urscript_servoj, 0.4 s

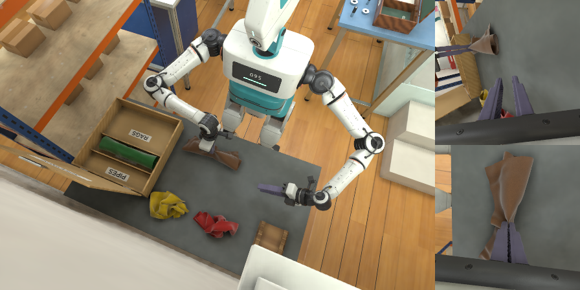R joints 77 29 -81 110 -100 96 -14, 398 -82 863, 0 0 -100, 100 6 0, 2. L joints 42 63 -53 89 -52 65 -173, 462 202 863, 5 -85 -53, -4 53 -85, 20. Torso joints 327. Base. Camera 798 171 1983, -36 -20 -91, -44 90 -2
servoj([1.3512, 0.5008, -1.4183, 1.9172, -1.7402, 1.6771, -0.2376]) # right
rq_move(250) # right
servoj([0.7412, 1.0926, -0.9258, 1.5574, -0.9061, 1.1424, -3.0108]) # left
rq_move(215) # left
set_torso([0.327])
set_base([0.000, 0.000, 0.0000])

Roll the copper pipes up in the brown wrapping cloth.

servoj([1.3634, 0.5000, -1.4080, 1.9216, -1.7237, 1.6899, -0.2325]) # right
rq_move(254) # right
set_base([0.000, 0.000, -0.0003])
